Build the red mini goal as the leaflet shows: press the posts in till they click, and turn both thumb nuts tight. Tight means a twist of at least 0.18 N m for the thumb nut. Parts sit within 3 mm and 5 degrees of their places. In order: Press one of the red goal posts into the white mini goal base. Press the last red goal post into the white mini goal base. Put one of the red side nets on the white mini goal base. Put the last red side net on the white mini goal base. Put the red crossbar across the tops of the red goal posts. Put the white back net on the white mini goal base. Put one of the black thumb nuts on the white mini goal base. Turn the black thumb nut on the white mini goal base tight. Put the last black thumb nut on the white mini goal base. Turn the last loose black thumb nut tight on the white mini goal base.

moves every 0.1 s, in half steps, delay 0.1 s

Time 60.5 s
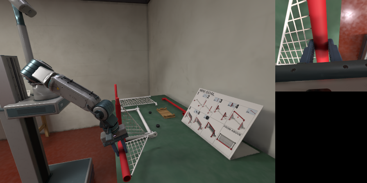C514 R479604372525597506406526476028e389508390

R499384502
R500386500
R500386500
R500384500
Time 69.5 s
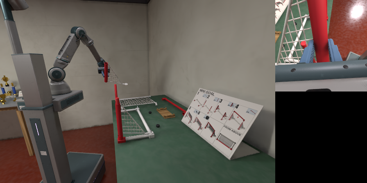C514 R427534538537548421409501458028e381441530

R554494486467496485500
R551494484465496483500
R550494486465496483500
R548496488467498483500
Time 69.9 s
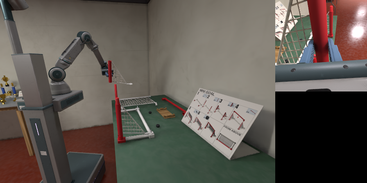C514 R438533534543524413410501456028e388449537

R544498490471498485500e517540539
R532506491480498491500e507532538
R518514495490498494500e501524532
R506518498e499516524
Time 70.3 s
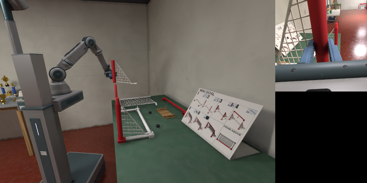C514 R447533532545502411411500455028e393458545

R502518498e497512518
R498516500500500500500
R498514500
R500514500
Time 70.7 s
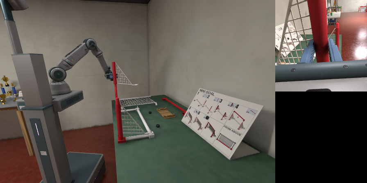C514 R447537532545500411411501455028e393460549

R500512500
hold
R500502500
hold
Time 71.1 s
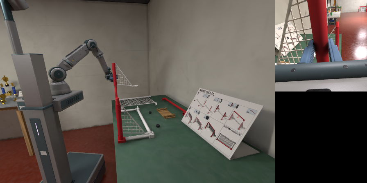C514 R447539532545500411411501455028e394462550

hold
R500518502
R500540502
R500568502
R500586500
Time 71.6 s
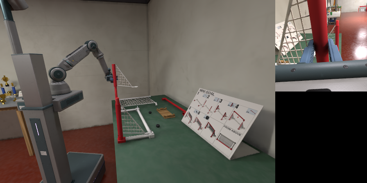C514 R447543532545500411411501455028e395465551

R500600500e535578529
R500604500e537588527
R500606500e533590525
R498604502e525590525
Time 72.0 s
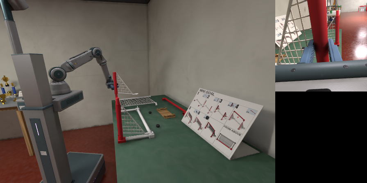C514 R447562532545499411411500455028e402480558

R498598502e519586521
R500590502e515578516
R500572502e510566512
R500554500e506548508
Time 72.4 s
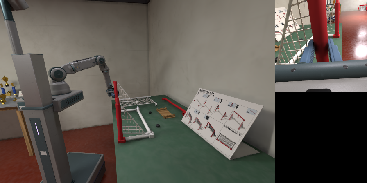C514 R447582532545499411411500455028e406499562

R500538500e502532506
R498530500e502526504
R498518502e502518502
R500506502
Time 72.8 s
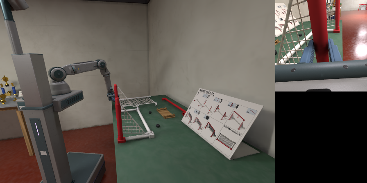C514 R447592532545500411411500455028e407507563

hold
hold
R500508502
R498518502
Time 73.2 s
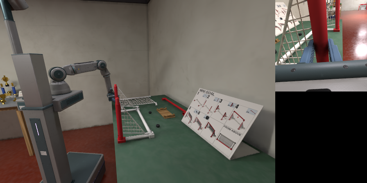C514 R447593532545500411411500455028e407508563

R498524502
R500520502
R500512502
hold
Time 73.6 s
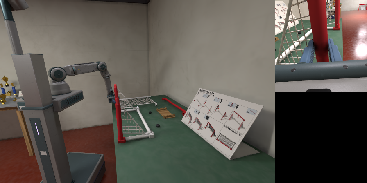C514 R447596532545499411411500455028e407512564

hold
R500502502500500500516
R498500504
R493498516
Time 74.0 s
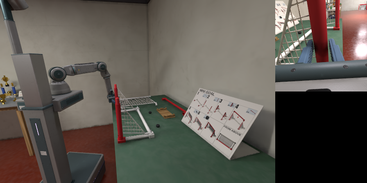C514 R447597532545499411411500455034e407512564

R483496531
R478494545
R474486549e471490527
R477454541e461458529
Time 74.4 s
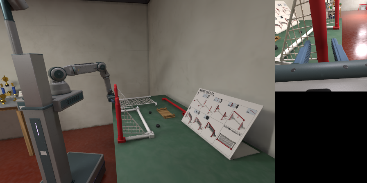C514 R444596537545499411411501455044e405512567

R483422531e468424513
R492400514
R498392504500500500500
R500388500
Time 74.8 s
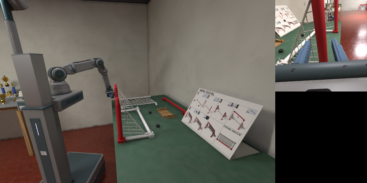C514 R441582544545500411411500455044e399500570

R498388500
R500390500e461406481
R500390500e455410480
R500388500
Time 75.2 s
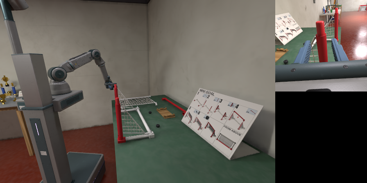C514 R441559544546500411411501454044e393479566

R500390500
R502396498
R500404500
R498426500
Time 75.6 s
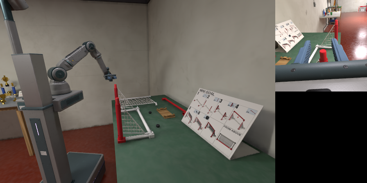C514 R441537544546500411411501454044e385462559

R500452500500500500500
R502478500
R500492500
hold
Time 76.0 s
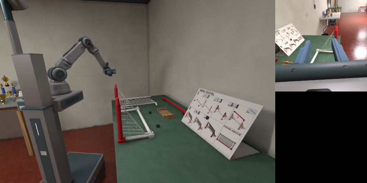C514 R441526544546500411411500454044e380455555

hold
hold
B500500493
B500500481
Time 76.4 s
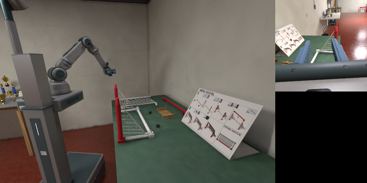C514 R441525544546500411411500454044e380455555

R502500500 B500500466
B500500452
R502500498 B500500441
B500500432
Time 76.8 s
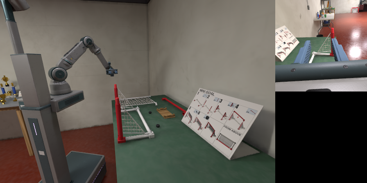C514 R447526533536500407407500464044e386455551

B500500426
R502500498 B500500421
R499500498500502500500 B500500419
R499500498 B500500420
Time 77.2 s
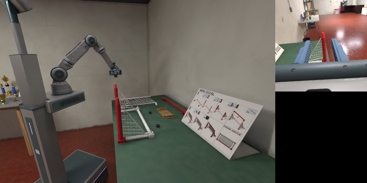C514 R454526508516500401401500484044e398455539

B500500424
B500500430
B500500438
B500500448
